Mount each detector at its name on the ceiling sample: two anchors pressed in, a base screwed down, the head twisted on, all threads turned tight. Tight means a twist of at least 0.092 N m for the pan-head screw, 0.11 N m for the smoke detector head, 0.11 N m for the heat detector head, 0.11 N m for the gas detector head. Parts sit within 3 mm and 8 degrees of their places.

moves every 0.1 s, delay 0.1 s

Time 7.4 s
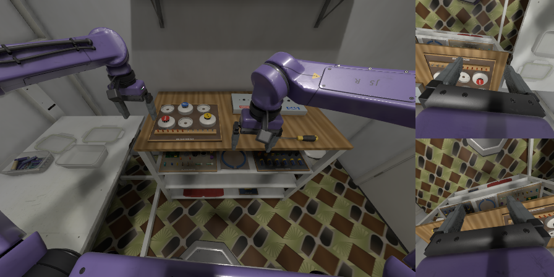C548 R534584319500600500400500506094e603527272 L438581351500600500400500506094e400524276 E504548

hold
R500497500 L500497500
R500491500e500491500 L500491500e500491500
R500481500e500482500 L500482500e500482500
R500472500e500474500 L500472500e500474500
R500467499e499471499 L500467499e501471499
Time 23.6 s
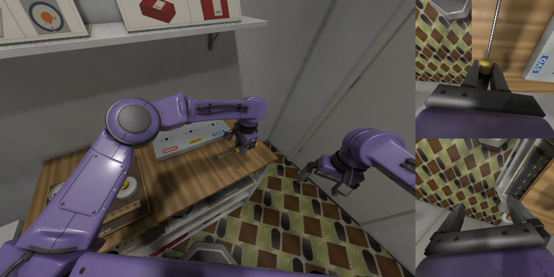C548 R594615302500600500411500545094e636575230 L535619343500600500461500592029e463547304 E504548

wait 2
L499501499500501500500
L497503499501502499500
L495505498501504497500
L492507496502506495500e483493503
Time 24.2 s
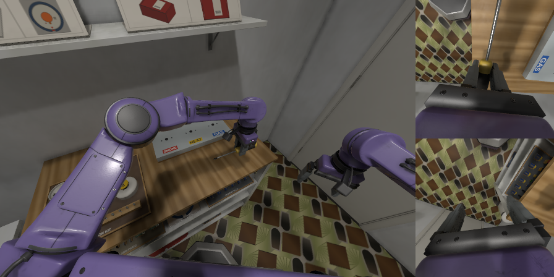C548 R594615302500600500411500545094e635575230 L535620343500600500462500593029e462547304 E504548

L490508494502508494500e478490502
L487510492502510492500e471490503
L485511490503513489500e465489503
L483512487503516485500e456490503
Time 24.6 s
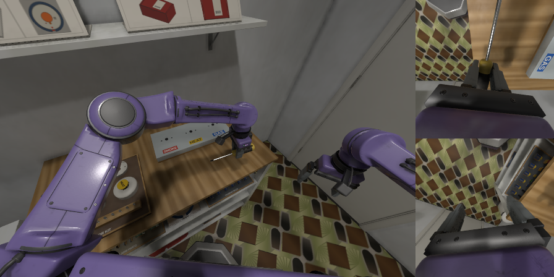C548 R594615302500600500411500545094e636575230 L531623341508600503471500596029e456544305 E504548

L480511483503520481500e446492502
L478509479502523476500e436500502
L477505477501525472500e429511501
L477500477499524470500e426523499
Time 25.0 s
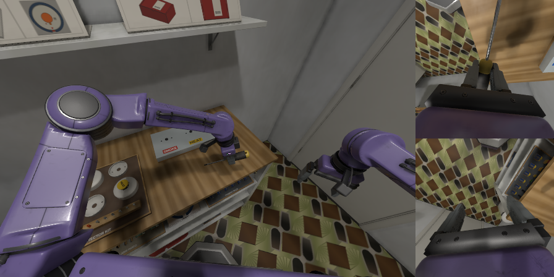C548 R594615302500600500411500545094e635575230 L525627335531595502494500600029e439542306 E504548

L477496478497522470500e426535496
L477493479495520469500e429545492
L476490480493517468500e433553487
L473487482491514467500e438555481
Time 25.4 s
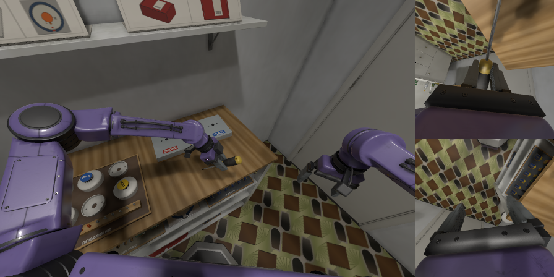C548 R594615302500600500411500545094e636575230 L518626327561578488520500598029e415551304 E504548

L469483483490509465500e440554472
L465480485489504464500e444548465
L462478487490498465500e448542458
L462478490491493468500e455532456
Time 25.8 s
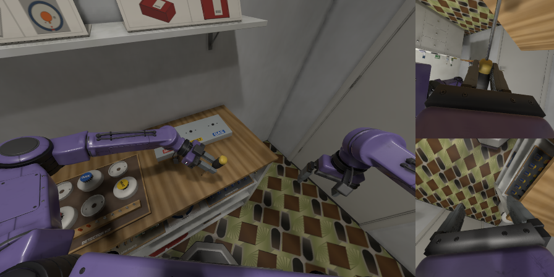C548 R594615302500600500411500545094e636575230 L507620322584547474529500596029e394568296 E504548

L464481493493489473500e461523455
L468484495494487478500
L473488497496487483500
L478491498498489487500
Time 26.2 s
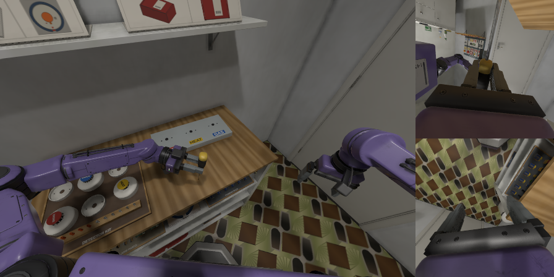C548 R594615302500600500411500545094e636575230 L496614319597518483517500599029e381577281 E504548

L483494498499491491500
L488495499499494494500
L493497499499496496500
hold
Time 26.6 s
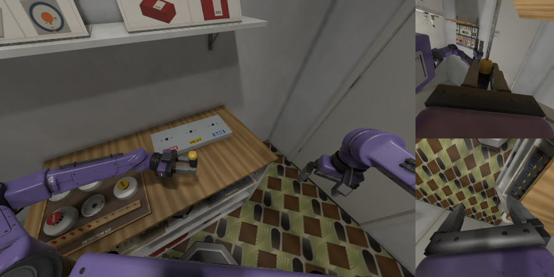C548 R594615302500600500411500545094e636575230 L490612319600507493507500600029e375579272 E504548

hold
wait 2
B500500502
B500500506
L500500500 B500500513
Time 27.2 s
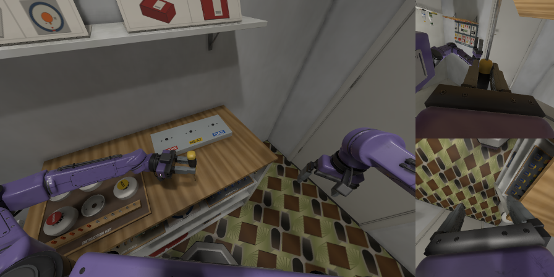C548 R594615302500600500411500545094e636575230 L489612318600506494506500600029e374580270 E504548

B500500520
B500500527
B500500533
R499500500 B500500539
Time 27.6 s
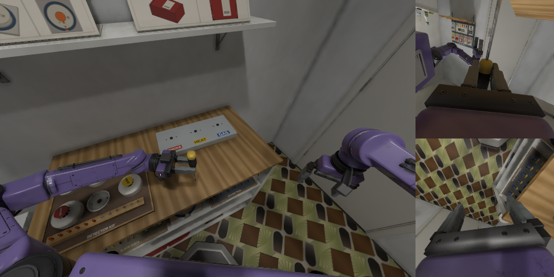C548 R594615302500600500411500545094e636575230 L489612318600506494506500600029e374580271 E504548

B500500545
R499500501 L499500500 B500500550
B500500556
B500500561
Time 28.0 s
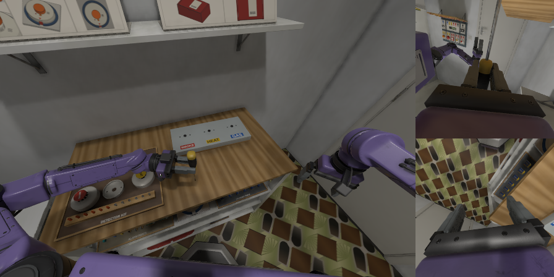C548 R594615302500600500411500545094e636575230 L489612318600506494506500600029e374580271 E504548

B500500567
B500500571
B500500575
B500500578
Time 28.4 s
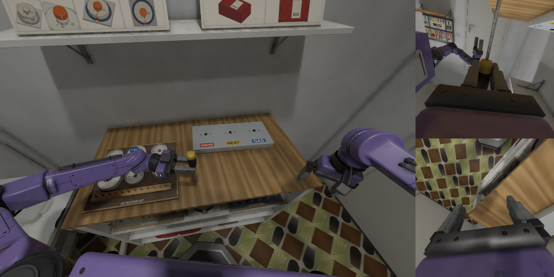C548 R594615302500600500411500545094e636574231 L489612319600506494506500600029e374580270 E504548

B500500582
B500500585
R499500500 L499499499 B500500587
B500500589
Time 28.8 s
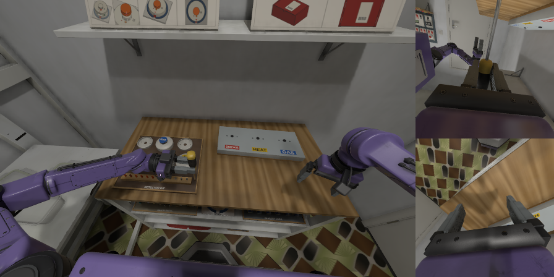C548 R594615302500600500411500545094e636574231 L489612318600506494506500600029e374580270 E504548

B500500591
B500500592
L500500500 B500500592
R500499500 B500500592
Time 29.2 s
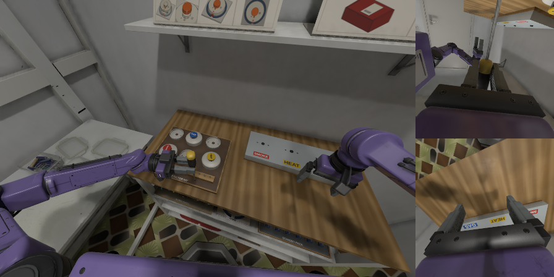C548 R594615302500600500411500545094e636574231 L489612318600506494506500600029e374580270 E504548

B500500592
B500500592
B500500590
B500500588
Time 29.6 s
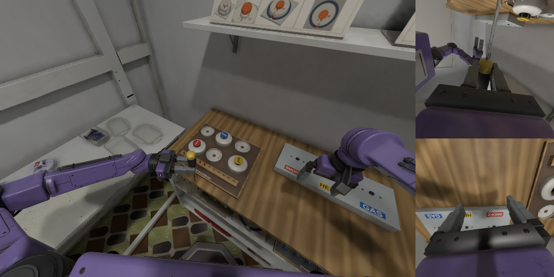C548 R594615302500600500411500545094e636574231 L489612318600506494506500600029e374580270 E504548

B500500585
B500500582
B500500579
R500500499 B500500575
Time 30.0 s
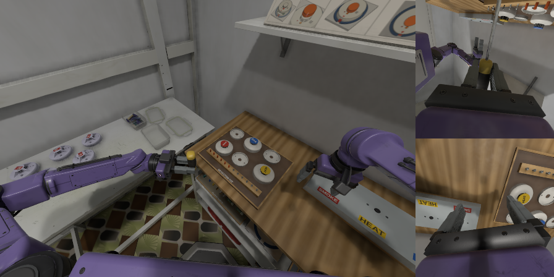C548 R594615302500600500411500545094e636574231 L489612318600506494506500600029e374580270 E504548

B500500571
B500500566
B500500562
B500500557
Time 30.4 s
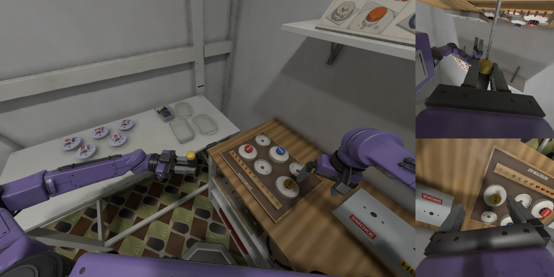C548 R594615302500600500411500545094e636574231 L489612318600506494506500600029e374580270 E504548

B500500551
R501500499 L501500500 B500500545
B500500539
B500500533
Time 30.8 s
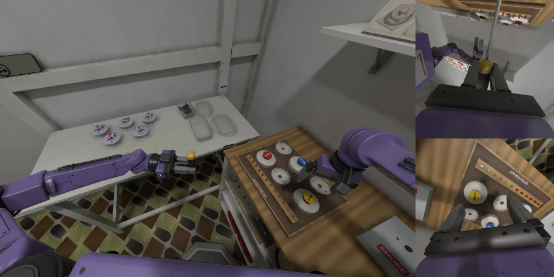C548 R594615302500600500411500545094e636574231 L489612318600506494506500600029e375580270 E504548

B500500526
B500500520
L501499500 B500500513
R501500499 B500500507
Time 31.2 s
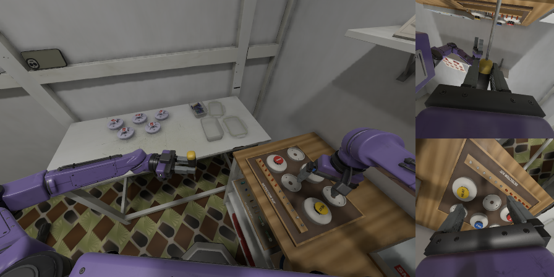C548 R594615302500600500411500545094e636574231 L489612319600506494506500600029e375580270 E504548

hold
hold
hold
hold
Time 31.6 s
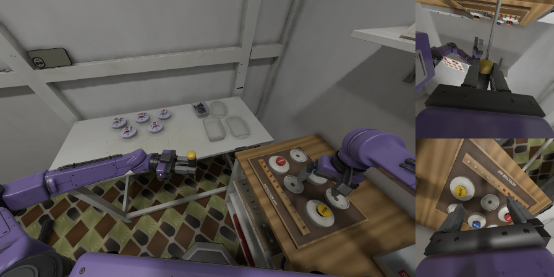C548 R594615302500600500411500545094e636575230 L489612319600506494506500600029e374580271 E504548

E497500
E480500
E451501
E415502
E383502
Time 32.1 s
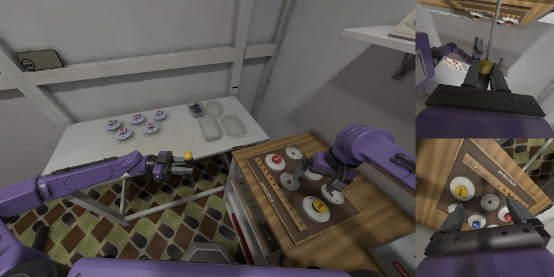C548 R590615307500600500408500539094e636575239 L484612318600506500500500600029e372580263 E501548

E359503
E347503
E347503
E360502
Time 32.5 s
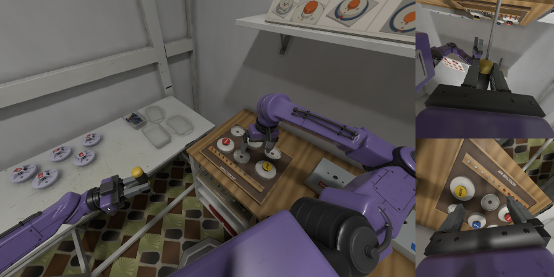C548 R540615341500600500401500489094e614574304 L444611298587506550450500587029e373579195 E471549

E386502
E421501
hold
hold
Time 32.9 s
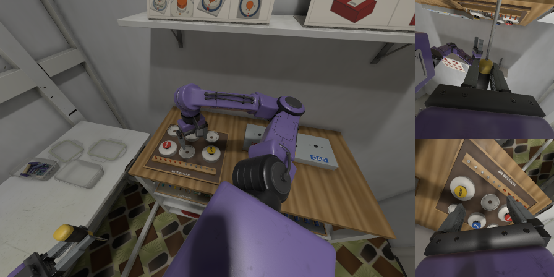C549 R481615346500600500419500441094e563574351 L418611261551506586414500551029e408579137 E441549

hold
hold
hold
hold
hold
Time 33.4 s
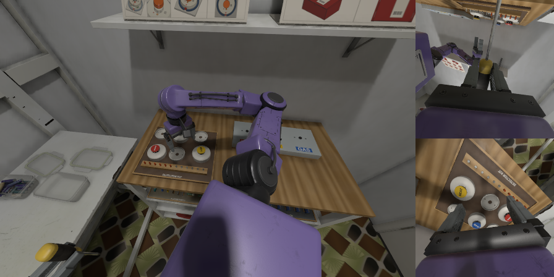C549 R473615345500600500423500436094e555574354 L416611255545506589411500545029e415579131 E438549

R485508500500507500460
R470516499500513500460
R455523499500519500460
R449526499500522500461
R446527499500523501500
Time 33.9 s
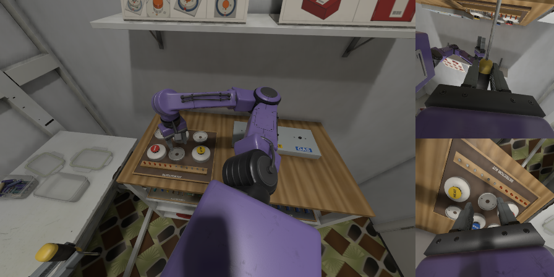C549 R465619344501600500416500445050e547569357 L416611255545506589411500545029e414579131 E438549

R446528499500524501500
R446528499500524501500
R446528499500524501500e440488500
R445528499501524501500e441494497
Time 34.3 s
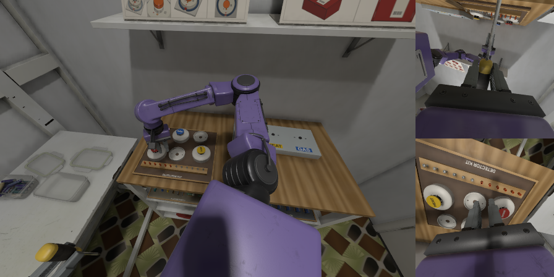C549 R448628344501600500405501469020e529561360 L416611255545506589411500545029e415579131 E438549

R446528498500524501500e443499494
R448527498500523501500e445502491
R452525499500521502500e450504489
R464522499501516502500e462505490
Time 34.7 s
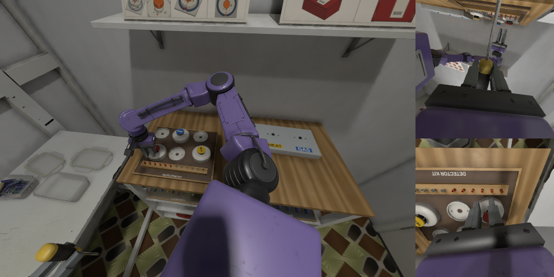C549 R430638344501600500400501496020e509560358 L416611255545506589411500545029e415579131 E438549

R477518499501511501500e476506493
R490512499
R497505500500502501500
R499501500
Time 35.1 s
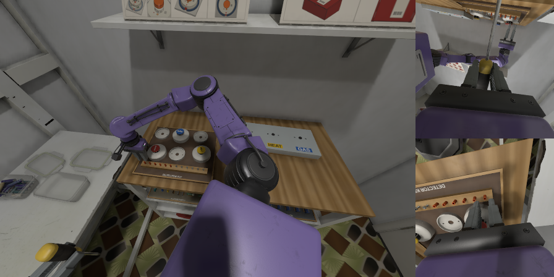C549 R421644343501600500401501511020e499561355 L416611255545506589411500545029e415579131 E438549

hold
hold
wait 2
R501501497
R501504495
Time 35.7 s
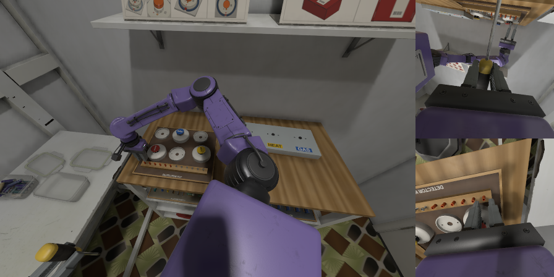C549 R420644343500600500401500512020e499562356 L416611255545506589411500545029e415579131 E438549

R501510495
R500515497
R500517499
R500515500
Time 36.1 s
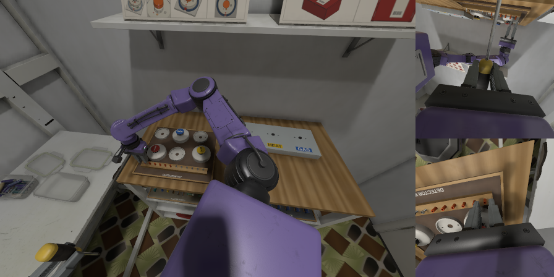C549 R420647342500600500401500512020e498562355 L416611255545506589411500545029e415579131 E438549

R500511500
R500506500
R500503500
hold
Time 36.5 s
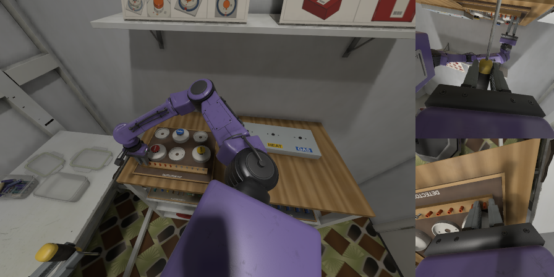C549 R420651342500600500401500512020e497564355 L416611255545506589411500545029e415579131 E438549

hold
R500500500500500500480
hold
hold
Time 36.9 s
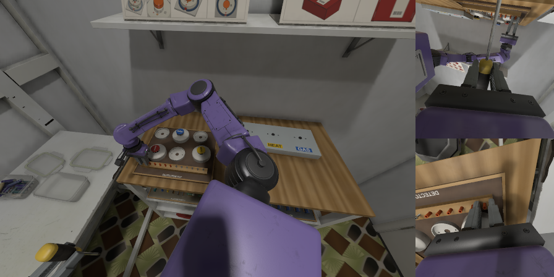C549 R420652342500600500401500512008e496564355 L416611255545506589411500545029e415579131 E438549

hold
R501491500
R501474500e506490501
R508460503e517485504
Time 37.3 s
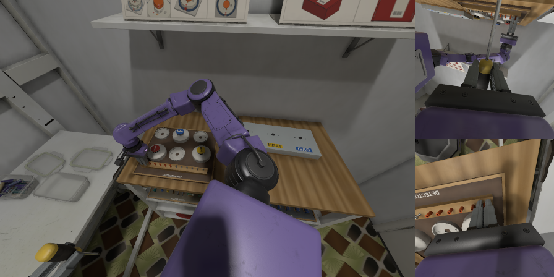C549 R420650342500600500401500512007e497564355 L416611255545506589411500545029e415579131 E438549

R521454509e532484508
R537462516500501500500e545489511
R551476522e557497512
R560489525e565507511
